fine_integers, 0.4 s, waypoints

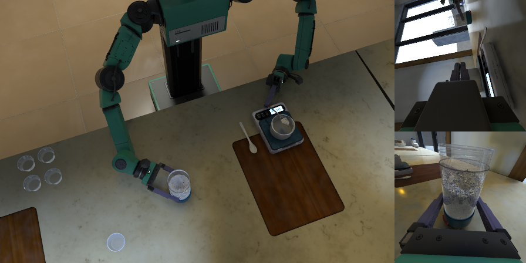R 653 -250 60, 65 72 -24, 74 -67 0, 74. L 451 172 86, 70 -71 6, 12 4 -99, 2. Camera 1028 -318 1363, -40 14 -91, 33 94 0
65299,-25004,6047,-19593,-8697,-15279,7389,45068,17208,8578,-5942,17040,-17292,211

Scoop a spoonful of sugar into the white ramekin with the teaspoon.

65318,-24976,6032,-19594,-8692,-15259,6782,45161,17158,8883,-7081,16879,-18087,28
